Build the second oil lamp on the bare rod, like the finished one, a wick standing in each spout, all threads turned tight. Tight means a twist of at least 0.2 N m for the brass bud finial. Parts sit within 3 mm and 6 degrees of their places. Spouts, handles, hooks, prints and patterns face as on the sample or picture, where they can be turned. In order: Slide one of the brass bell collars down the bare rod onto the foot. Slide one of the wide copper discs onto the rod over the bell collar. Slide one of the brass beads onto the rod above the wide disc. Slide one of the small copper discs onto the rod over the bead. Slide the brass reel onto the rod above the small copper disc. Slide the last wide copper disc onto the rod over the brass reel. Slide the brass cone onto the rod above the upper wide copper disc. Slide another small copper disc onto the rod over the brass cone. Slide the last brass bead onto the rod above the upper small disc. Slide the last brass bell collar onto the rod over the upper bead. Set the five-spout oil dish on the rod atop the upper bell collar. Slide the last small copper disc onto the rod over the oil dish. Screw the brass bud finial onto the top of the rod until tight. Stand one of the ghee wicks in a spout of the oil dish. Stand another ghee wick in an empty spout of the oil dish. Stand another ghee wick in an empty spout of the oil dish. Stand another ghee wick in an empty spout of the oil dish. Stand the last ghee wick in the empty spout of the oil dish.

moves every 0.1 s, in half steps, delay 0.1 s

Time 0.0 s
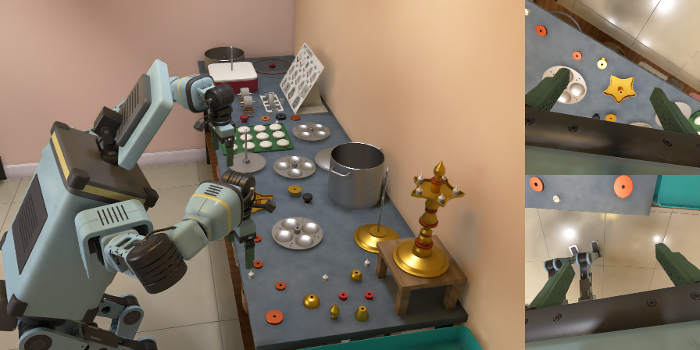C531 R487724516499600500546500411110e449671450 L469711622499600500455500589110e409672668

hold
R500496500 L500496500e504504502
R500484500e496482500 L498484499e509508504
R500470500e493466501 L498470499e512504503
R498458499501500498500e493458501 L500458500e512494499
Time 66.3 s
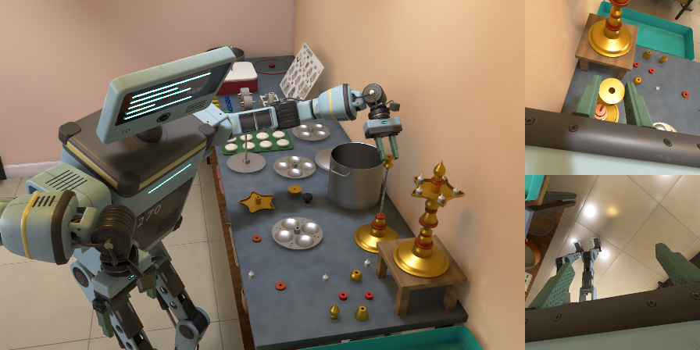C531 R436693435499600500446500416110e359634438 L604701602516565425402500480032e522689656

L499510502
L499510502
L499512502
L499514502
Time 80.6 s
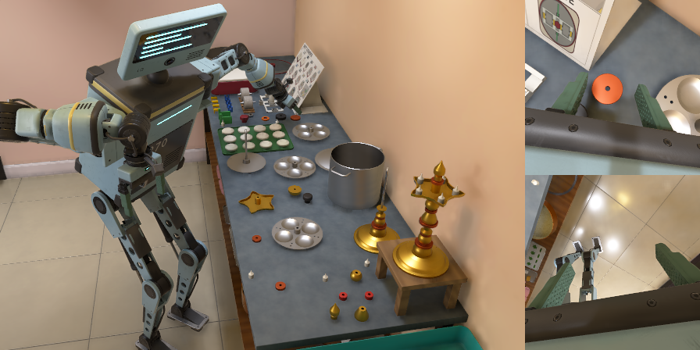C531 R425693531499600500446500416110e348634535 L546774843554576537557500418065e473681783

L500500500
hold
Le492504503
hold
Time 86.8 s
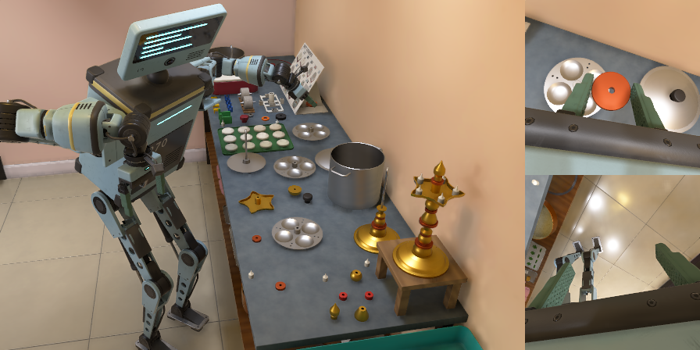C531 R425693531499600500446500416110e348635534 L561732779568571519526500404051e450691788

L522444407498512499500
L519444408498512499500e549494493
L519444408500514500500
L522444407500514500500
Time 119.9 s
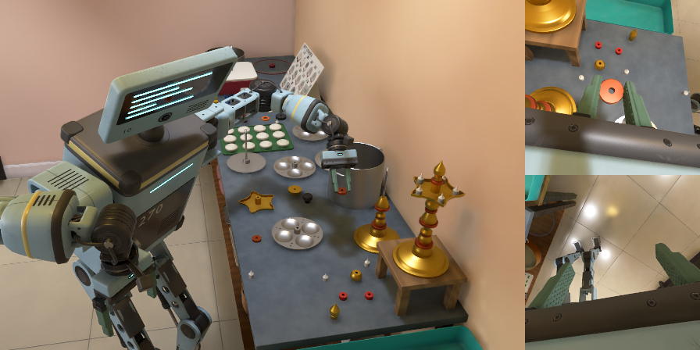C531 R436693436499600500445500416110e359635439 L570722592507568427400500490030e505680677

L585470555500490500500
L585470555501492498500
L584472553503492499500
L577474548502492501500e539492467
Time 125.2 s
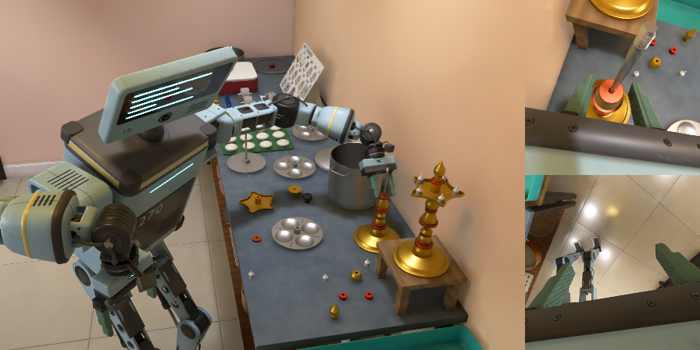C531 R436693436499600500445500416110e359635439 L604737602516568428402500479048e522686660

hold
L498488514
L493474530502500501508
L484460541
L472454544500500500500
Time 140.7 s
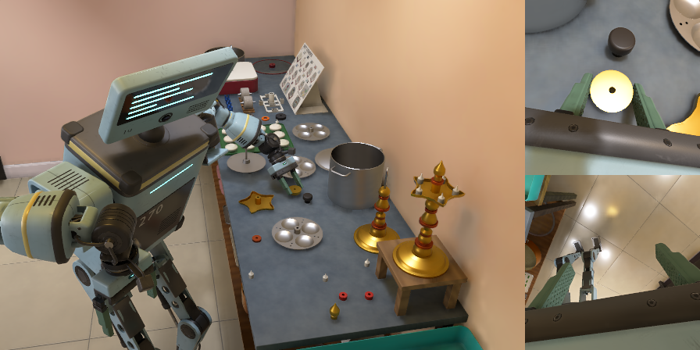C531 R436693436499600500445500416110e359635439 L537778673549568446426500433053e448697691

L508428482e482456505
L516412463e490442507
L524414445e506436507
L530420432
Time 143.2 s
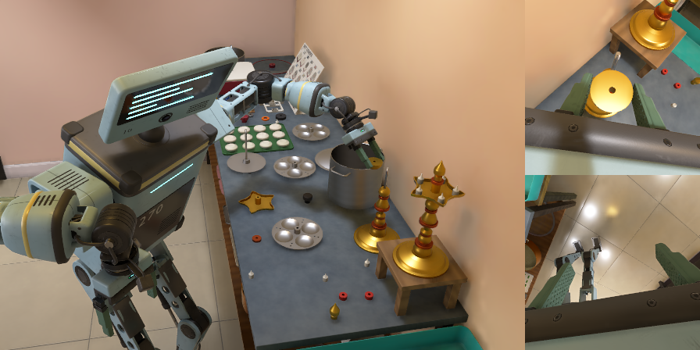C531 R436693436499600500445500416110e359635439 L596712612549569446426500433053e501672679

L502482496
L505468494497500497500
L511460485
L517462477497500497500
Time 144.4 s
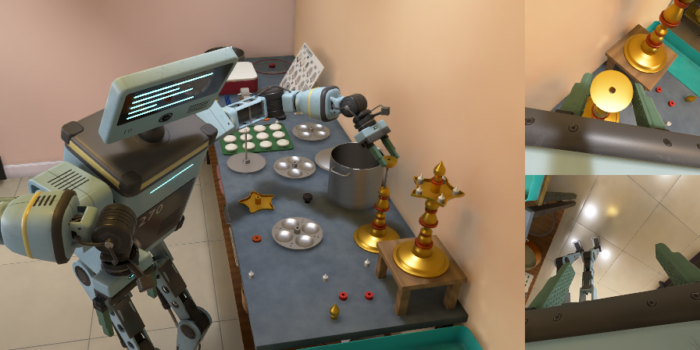C531 R436693436499600500445500416110e359635439 L605704602552564444426501433053e511683672

L497510501
L497508501
L497510501
L497512503
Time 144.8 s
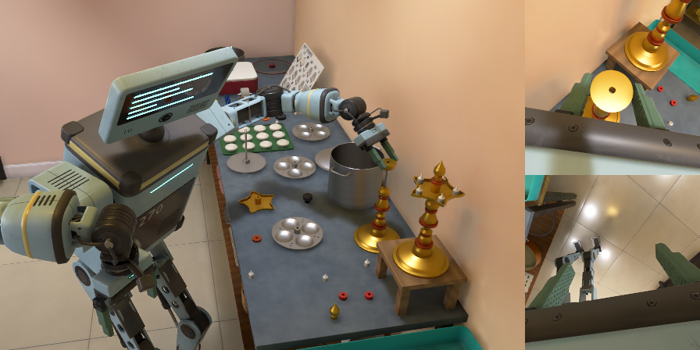C531 R436693436499600500445500416110e359635439 L604707603552564443426501433053e510683673

L497512501
L497512501
L497506501
hold
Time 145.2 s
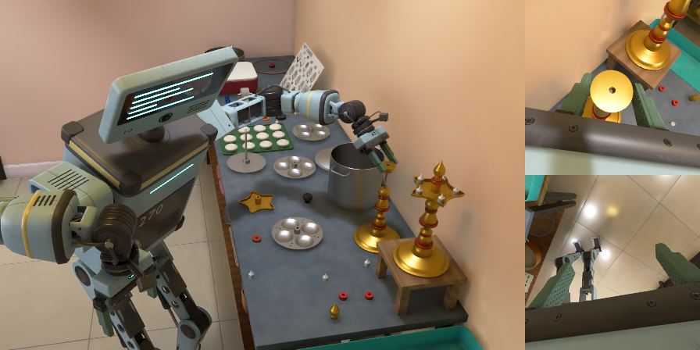C531 R436693436499600500445500416110e359635439 L604710603552564443426501433053e510683673

hold
L500514500504500506500
L502528496508500508500
L502536496506500505500
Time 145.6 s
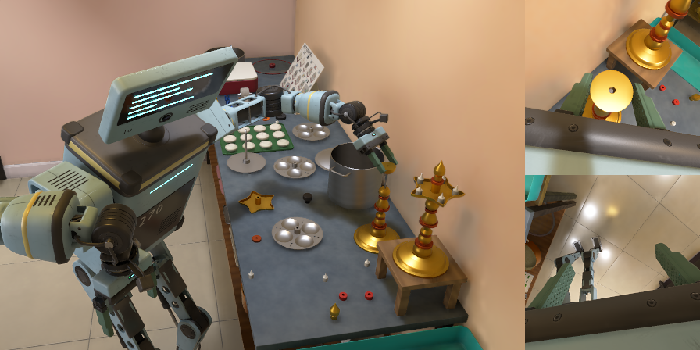C531 R436693436499600500445500416110e359635439 L605712603550566445426500433053e511685672

L501536498
L500542500
L498544499
L500536500
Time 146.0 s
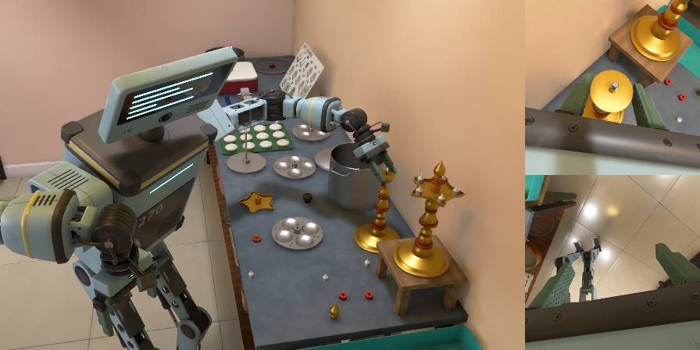C531 R436693436499600500445500416110e359635439 L605720602550568446426501433053e511686671

L500522500
L500508500
hold
hold
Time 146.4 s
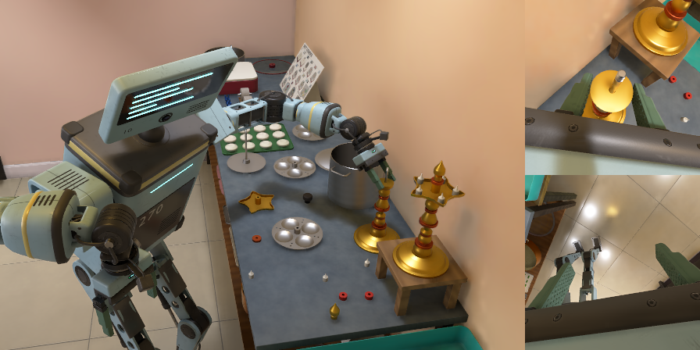C531 R436693436499600500445500416110e359635439 L605726602550568446426500433053e511687671

L499500497500500500515
hold
hold
hold
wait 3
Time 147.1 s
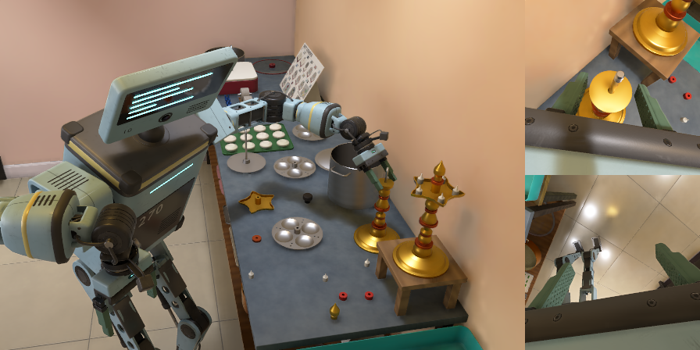C531 R436693436499600500445500416110e359635439 L605726602550568446426501433068e511687671

hold
L494492508
L485476519
L468462534500502500472
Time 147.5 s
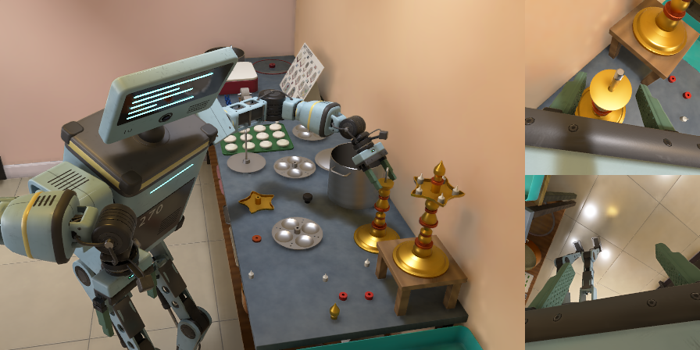C531 R436693436499600500445500416110e359635439 L603724604550568446426501433068e510684673

L449454545
L433468551500506500500e437412538
L419496549500510500500e431422533
L414518547500512500500e428442529
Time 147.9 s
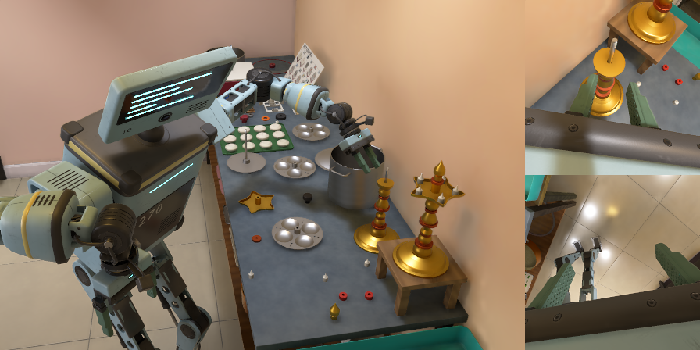C531 R436693436499600500445500416110e359635439 L591717613548568445424501435040e500670679

L410530545499514502500
L408532544499514502500
L409534543500514500500
L411534542500516500500
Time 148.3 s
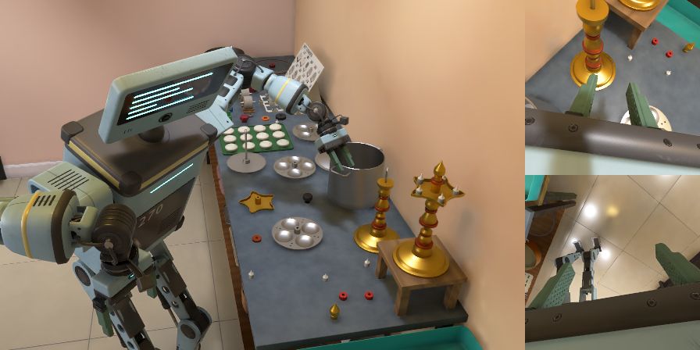C531 R436693436499600500445500416110e359635439 L571723623542568440418501443040e484660685

L411538542501516503500
L411542542501514503500
L411544542500514500500
L412546540500514500500
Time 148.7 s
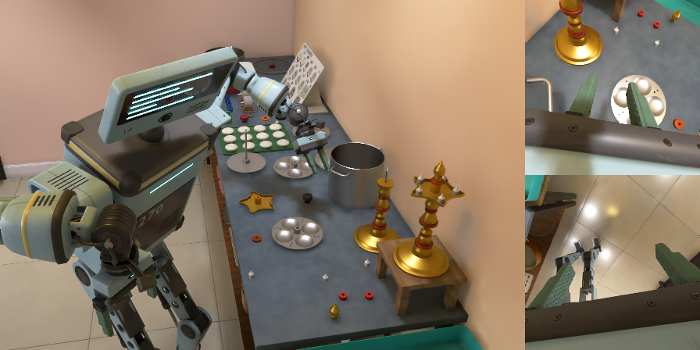C531 R436693436499600500445500416110e359635439 L550733634535568435412501453040e464662691

L414548541501514503500
L417552540501514503500
L417554540502514501500e444528503
L419556540500514500500
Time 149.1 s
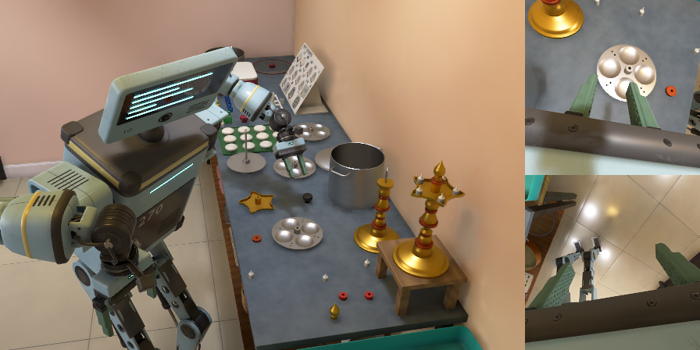C531 R436693436499600500445500416110e359635439 L533743641529568433408500461040e454665692

L419558539500512500500
L422560538502512501500
L422560538501512503500
L422558538501512503500e473514497
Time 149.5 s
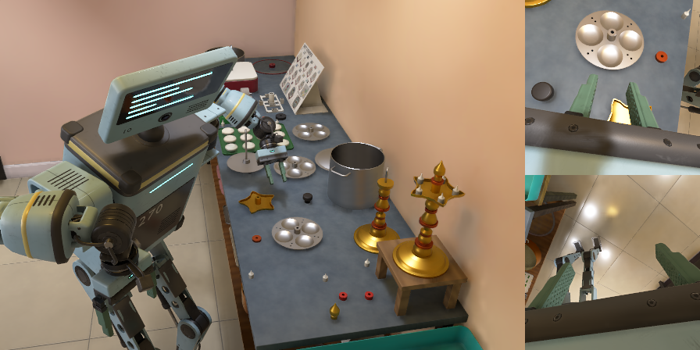C531 R436693436499600500445500416110e359635439 L516756650523568430405501470040e443671692

L425556537502512501500e492496499
L433548532500512500500e506492501
L453534523500508500500
L472520514502504501500
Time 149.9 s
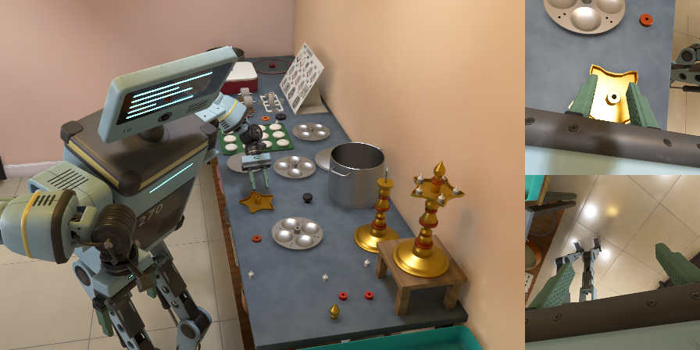C531 R436693436499600500445500416110e359635439 L500767658517568428402501478040e439673691

L489508506
hold
hold
hold
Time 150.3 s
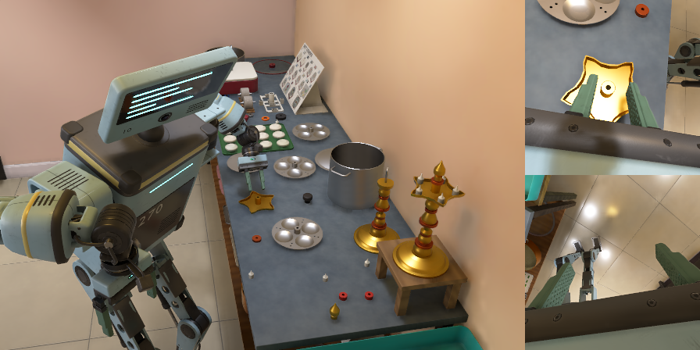C531 R436693436499600500445500416110e359635439 L498769659516568429402501479040e439673691

hold
L504514491500502500500
L507530484
L506538485
L504538491
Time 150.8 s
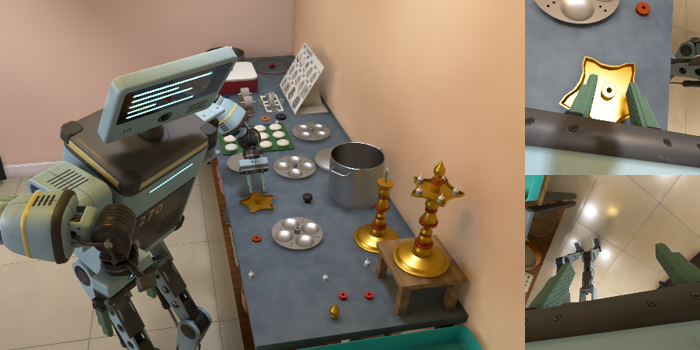C531 R436693436499600500445500416110e359635439 L499772657515568429402500480040e441675692

L500530496
L499520497
L500512500
hold
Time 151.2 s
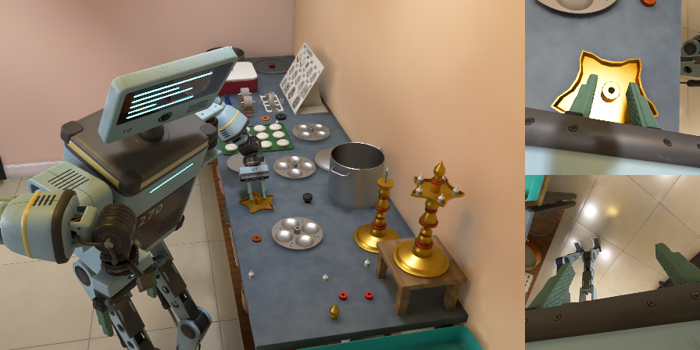C531 R436693436499600500445500416110e359635439 L499779655515568429402501479040e443681692

hold
L500500500499500502460
hold
L500500500500500500500
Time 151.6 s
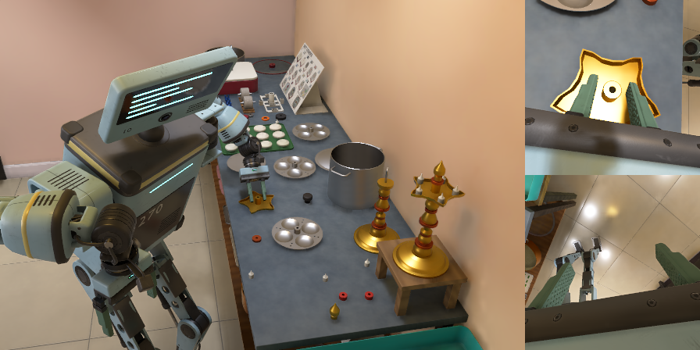C531 R436693436499600500445500416110e359635439 L499779655515568428402500479033e443681692

hold
L500496500
L500478500
L503454499
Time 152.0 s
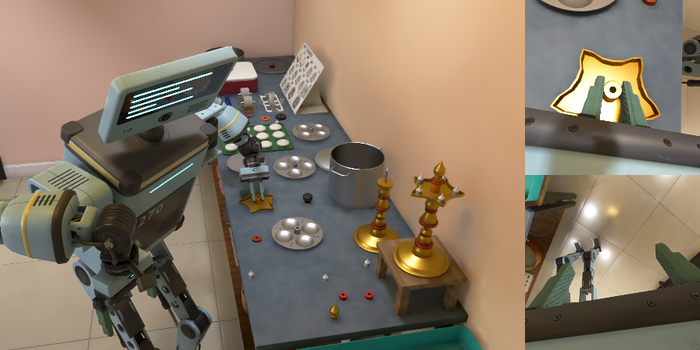C531 R436693436499600500445500416110e359635439 L499777655515568429402500479023e443679692

L517434490498498499500
L536424479
L554430467500496500500
L569440458500494500500
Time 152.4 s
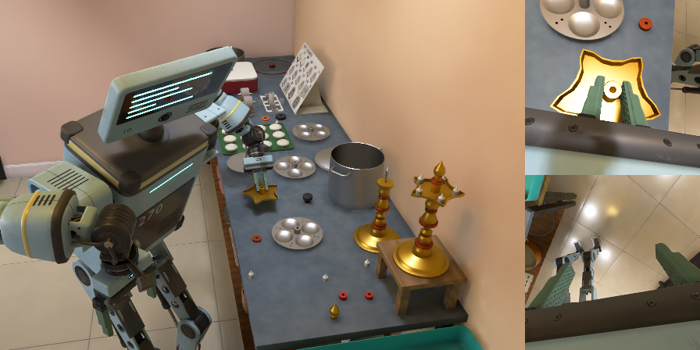C531 R436693436499600500445500416110e359635439 L505764652516568429402500478023e443672692

L575444454498494499500
L575444454498494499500
L575446454499494497500
L573446454499494497500
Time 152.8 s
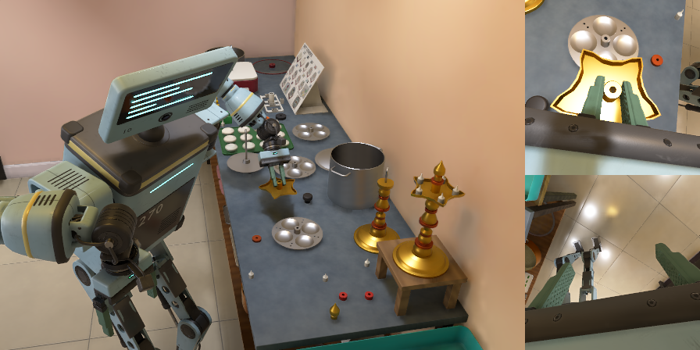C531 R436693436499600500445500416110e359635439 L523751641519568430404500473023e454664692

L575444454500494500500
L574444456500494500500
L574444456498494499500
L576444457498492499500
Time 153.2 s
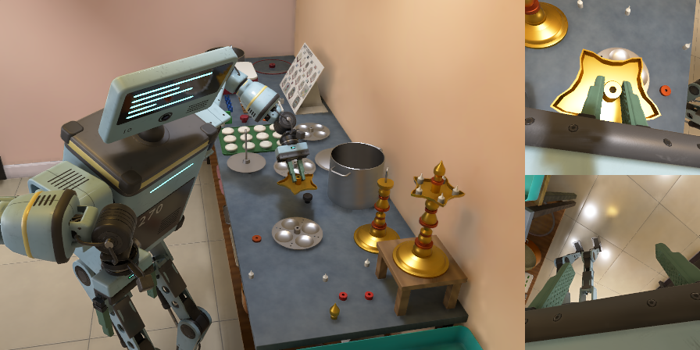C531 R436693436499600500445500416110e359635439 L537740632522569431405500470023e462661691

L577442460498492499500
L577442464499492497500e549498489
L579442470501492498500e549502489
L582440473500492500500
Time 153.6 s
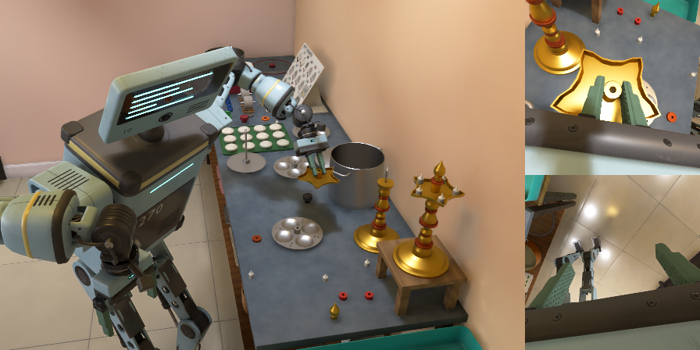C531 R436693436499600500445500416110e359635439 L554728623526568432406500465023e473659688

L584440478498490499500
L583440485499490497500
L585440492499490497500
L584440498498488499500
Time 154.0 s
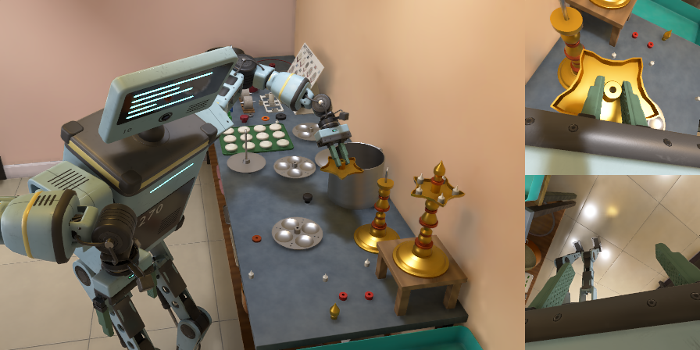C531 R436693436499600500445500416110e359635439 L572716619530568434409500458023e485660685

L582442502500488500500
L576446501501490498500
L559458500499492497500
L539470500498494499500
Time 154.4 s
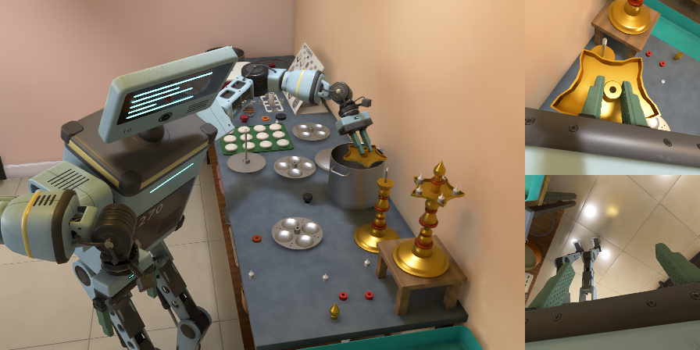C531 R436693436499600500445500416110e359635439 L591703619536568437413500451023e498667680

L520482500
hold
hold
hold
hold
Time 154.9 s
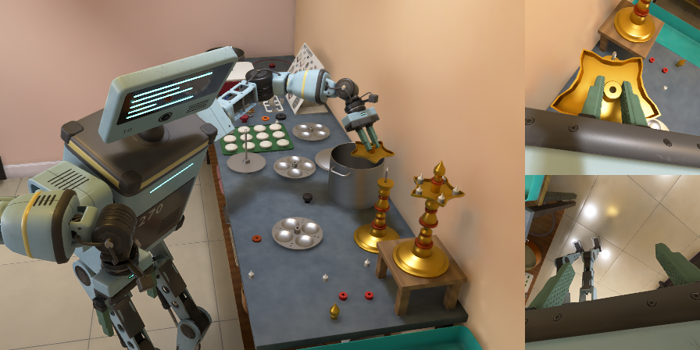C531 R436693436499600500445500416110e359635439 L594702619537568437414500449023e501670679

L508498486499500497500
L517500471
L525502459496498498500
L529500454495498498500
